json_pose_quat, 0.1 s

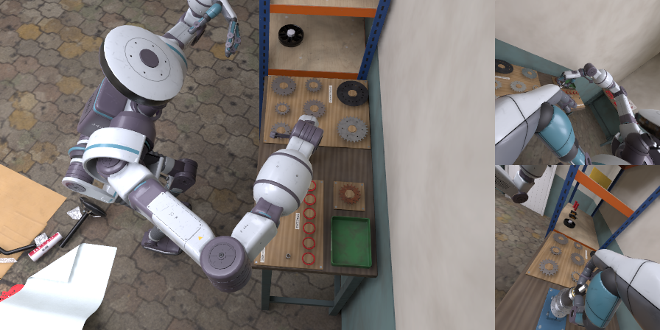R 643 32 944, -1 -1 -100, 18 98 -1, 7, tips 23 37 133, 27 75 135, 9 54 84. L 296 269 1151, -40 -86 -31, -92 35 20, 119, tips 21 14 152, 30 -130 154, 6 -130 154. Base. Camera 604 -826 2341, -9 47 -88, 99 14 -2
{"right": {"position": [0.643, 0.032, 0.944], "rotation": [0.004, -0.088, -0.996, 0.005], "gripper": 0.007, "thumb": [0.023, 0.037, 0.133], "index": [0.027, 0.075, 0.135], "middle": [0.009, 0.054, 0.084]}, "left": {"position": [0.296, 0.269, 1.151], "rotation": [0.523, 0.505, -0.634, 0.262], "gripper": 0.119, "thumb": [0.021, 0.014, 0.152], "index": [0.030, -0.130, 0.154], "middle": [0.006, -0.130, 0.154]}, "base": [0.000, 0.000, 0.000]}

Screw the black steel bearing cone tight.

{"right": {"position": [0.641, 0.032, 0.945], "rotation": [0.002, -0.235, -0.972, -0.001], "gripper": 0.000, "thumb": [0.025, 0.045, 0.130], "index": [0.028, 0.067, 0.132], "middle": [0.009, 0.054, 0.080]}, "left": {"thumb": [0.021, 0.013, 0.152]}}
